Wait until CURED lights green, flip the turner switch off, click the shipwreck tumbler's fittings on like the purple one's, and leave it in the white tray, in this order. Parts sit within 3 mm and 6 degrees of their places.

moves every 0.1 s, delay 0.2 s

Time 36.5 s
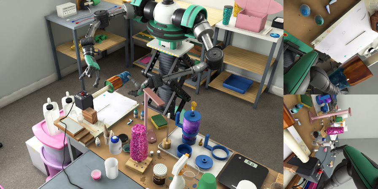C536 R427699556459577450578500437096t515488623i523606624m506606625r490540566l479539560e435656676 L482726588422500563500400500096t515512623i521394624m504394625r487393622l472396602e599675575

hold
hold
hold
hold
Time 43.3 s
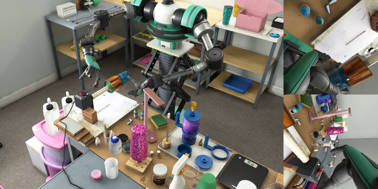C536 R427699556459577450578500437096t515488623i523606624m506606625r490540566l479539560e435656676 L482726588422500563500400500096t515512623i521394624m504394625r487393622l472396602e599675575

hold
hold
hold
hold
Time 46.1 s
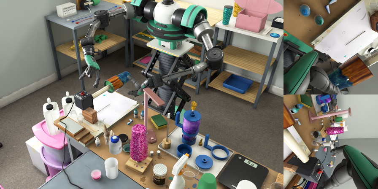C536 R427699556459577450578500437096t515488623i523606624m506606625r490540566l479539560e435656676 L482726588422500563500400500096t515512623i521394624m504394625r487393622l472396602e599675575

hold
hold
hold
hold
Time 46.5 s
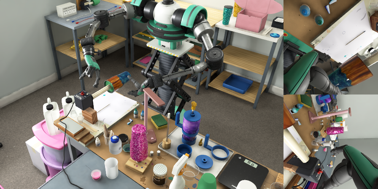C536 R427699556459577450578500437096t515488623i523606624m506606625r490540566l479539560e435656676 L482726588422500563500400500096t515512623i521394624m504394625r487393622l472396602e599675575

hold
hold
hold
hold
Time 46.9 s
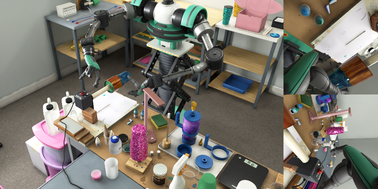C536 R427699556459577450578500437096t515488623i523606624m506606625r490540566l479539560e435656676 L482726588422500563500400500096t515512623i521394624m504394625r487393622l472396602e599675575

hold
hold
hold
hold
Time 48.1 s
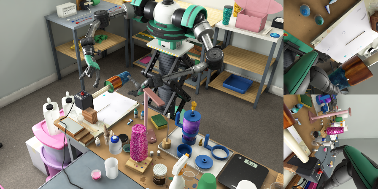C536 R427699556459577450578500437096t515488623i523606624m506606625r490540566l479539560e435656676 L482726588422500563500400500096t515512623i521394624m504394625r487393622l472396602e599675575

hold
hold
hold
hold
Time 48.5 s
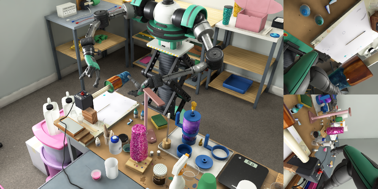C536 R427699556459577450578500437096t515488623i523606624m506606625r490540566l479539560e435656676 L482726588422500563500400500096t515512623i521394624m504394625r487393622l472396602e599675575

hold
hold
hold
hold
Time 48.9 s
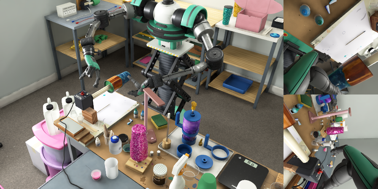C536 R427699556459577450578500437096t515488623i523606624m506606625r490540566l479539560e435656676 L482726588422500563500400500096t515512623i521394624m504394625r487393622l472396602e599675575

hold
hold
hold
hold
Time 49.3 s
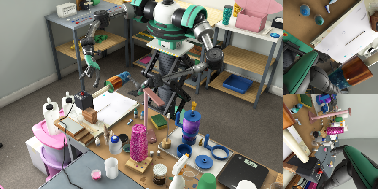C536 R427699556459577450578500437096t515488623i523606624m506606625r490540566l479539560e435656676 L482726588422500563500400500096t515512623i521394624m504394625r487393622l472396602e599675575

hold
hold
hold
hold
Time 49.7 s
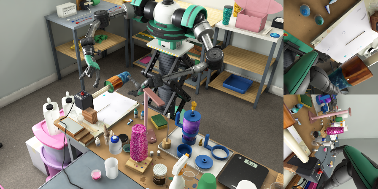C536 R427699556459577450578500437096t515488623i523606624m506606625r490540566l479539560e435656676 L482726588422500563500400500096t515512623i521394624m504394625r487393622l472396602e599675575

hold
hold
hold
hold
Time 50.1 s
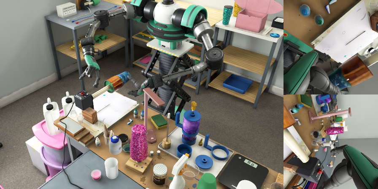C536 R427699556459577450578500437096t515488623i523606624m506606625r490540566l479539560e435656676 L482726588422500563500400500096t515512623i521394624m504394625r487393622l472396602e599675575

hold
hold
hold
hold
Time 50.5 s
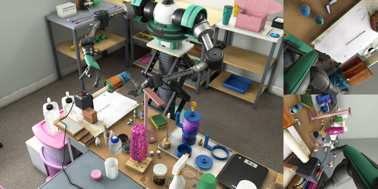C536 R427699556459577450578500437096t515488623i523606624m506606625r490540566l479539560e435656676 L482726588422500563500400500096t515512623i521394624m504394625r487393622l472396602e599675575

hold
hold
hold
hold
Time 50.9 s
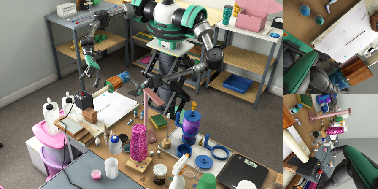C536 R427699556459577450578500437096t515488623i523606624m506606625r490540566l479539560e435656676 L482726588422500563500400500096t515512623i521394624m504394625r487393622l472396602e599675575

hold
hold
hold
hold
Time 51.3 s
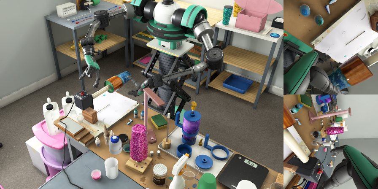C536 R427699556459577450578500437096t515488623i523606624m506606625r490540566l479539560e435656676 L482726588422500563500400500096t515512623i521394624m504394625r487393622l472396602e599675575

hold
hold
hold
hold
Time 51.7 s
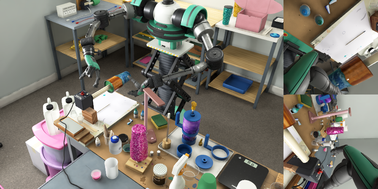C536 R427699556459577450578500437096t515488623i523606624m506606625r490540566l479539560e435656676 L482726588422500563500400500096t515512623i521394624m504394625r487393622l472396602e599675575

hold
hold
hold
hold
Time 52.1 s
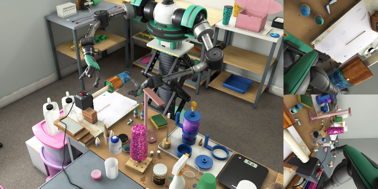C536 R427699556459577450578500437096t515488623i523606624m506606625r490540566l479539560e435656676 L482726588422500563500400500096t515512623i521394624m504394625r487393622l472396602e599675575

hold
hold
hold
hold
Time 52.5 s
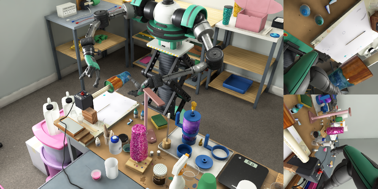C536 R427699556459577450578500437096t515488623i523606624m506606625r490540566l479539560e435656676 L482726588422500563500400500096t515512623i521394624m504394625r487393622l472396602e599675575

hold
hold
hold
hold
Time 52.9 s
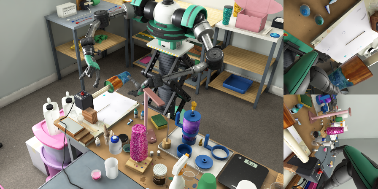C536 R427699556459577450578500437096t515488623i523606624m506606625r490540566l479539560e435656676 L482726588422500563500400500096t515512623i521394624m504394625r487393622l472396602e599675575

hold
hold
hold
hold
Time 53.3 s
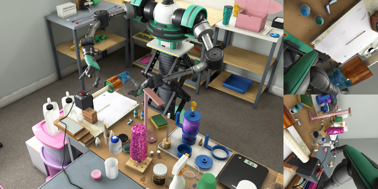C536 R427699556459577450578500437096t515488623i523606624m506606625r490540566l479539560e435656676 L482726588422500563500400500096t515512623i521394624m504394625r487393622l472396602e599675575

hold
hold
hold
hold
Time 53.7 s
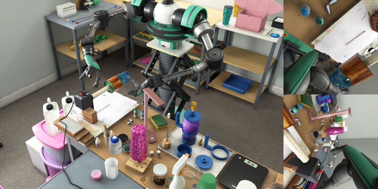C536 R427699556459577450578500437096t515488623i523606624m506606625r490540566l479539560e435656676 L482726588422500563500400500096t515512623i521394624m504394625r487393622l472396602e599675575

hold
hold
hold
hold
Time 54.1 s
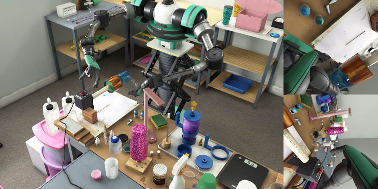C536 R427699556459577450578500437096t515488623i523606624m506606625r490540566l479539560e435656676 L482726588422500563500400500096t515512623i521394624m504394625r487393622l472396602e599675575

hold
hold
hold
hold
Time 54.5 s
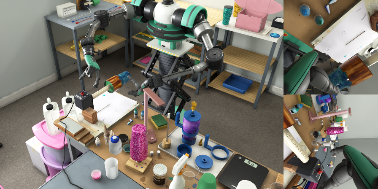C536 R427699556459577450578500437096t515488623i523606624m506606625r490540566l479539560e435656676 L482726588422500563500400500096t515512623i521394624m504394625r487393622l472396602e599675575

hold
hold
hold
hold
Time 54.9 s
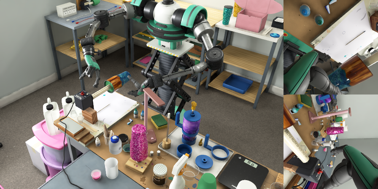C536 R427699556459577450578500437096t515488623i523606624m506606625r490540566l479539560e435656676 L482726588422500563500400500096t515512623i521394624m504394625r487393622l472396602e599675575

hold
hold
hold
hold
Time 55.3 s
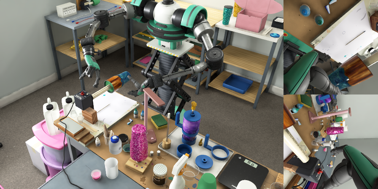C536 R427699556459577450578500437096t515488623i523606624m506606625r490540566l479539560e435656676 L482726588422500563500400500096t515512623i521394624m504394625r487393622l472396602e599675575

hold
hold
hold
hold
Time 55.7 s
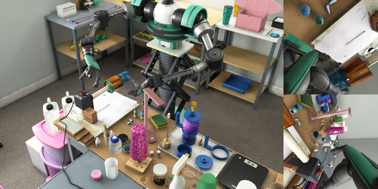C536 R427699556459577450578500437096t515488623i523606624m506606625r490540566l479539560e435656676 L482726588422500563500400500096t515512623i521394624m504394625r487393622l472396602e599675575

hold
hold
hold
hold
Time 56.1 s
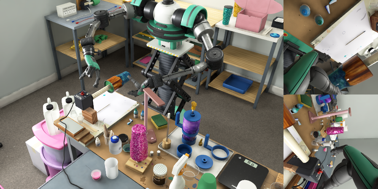C536 R427699556459577450578500437096t515488623i523606624m506606625r490540566l479539560e435656676 L482726588422500563500400500096t515512623i521394624m504394625r487393622l472396602e599675575

hold
hold
hold
hold
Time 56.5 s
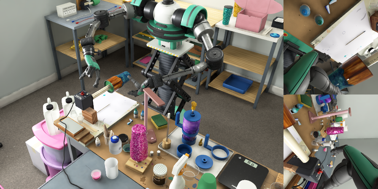C536 R427699556459577450578500437096t515488623i523606624m506606625r490540566l479539560e435656676 L482726588422500563500400500096t515512623i521394624m504394625r487393622l472396602e599675575

hold
hold
hold
hold
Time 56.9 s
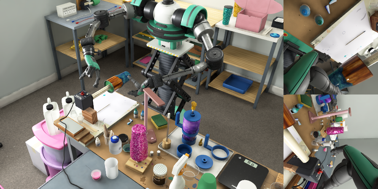C536 R427699556459577450578500437096t515488623i523606624m506606625r490540566l479539560e435656676 L482726588422500563500400500096t515512623i521394624m504394625r487393622l472396602e599675575

hold
hold
hold
hold
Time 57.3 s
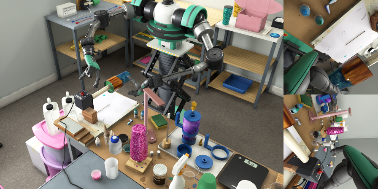C536 R427699556459577450578500437096t515488623i523606624m506606625r490540566l479539560e435656676 L482726588422500563500400500096t515512623i521394624m504394625r487393622l472396602e599675575

hold
hold
hold
hold
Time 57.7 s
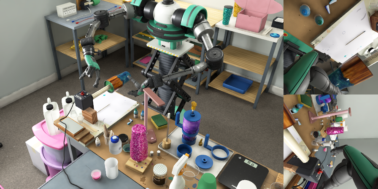C536 R427699556459577450578500437096t515488623i523606624m506606625r490540566l479539560e435656676 L482726588422500563500400500096t515512623i521394624m504394625r487393622l472396602e599675575

hold
hold
hold
hold
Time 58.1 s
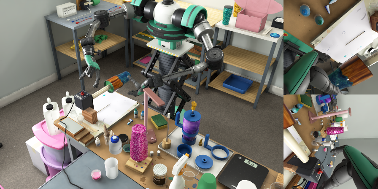C536 R427699556459577450578500437096t515488623i523606624m506606625r490540566l479539560e435656676 L482726588422500563500400500096t515512623i521394624m504394625r487393622l472396602e599675575

hold
hold
hold
hold
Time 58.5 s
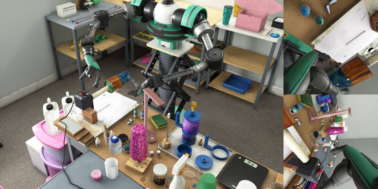C536 R427699556459577450578500437096t515488623i523606624m506606625r490540566l479539560e435656676 L482726588422500563500400500096t515512623i521394624m504394625r487393622l472396602e599675575

hold
hold
hold
hold
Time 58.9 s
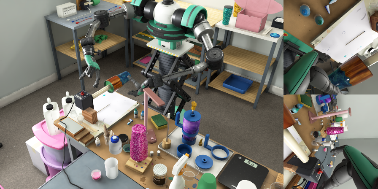C536 R427699556459577450578500437096t515488623i523606624m506606625r490540566l479539560e435656676 L482726588422500563500400500096t515512623i521394624m504394625r487393622l472396602e599675575

hold
hold
hold
hold
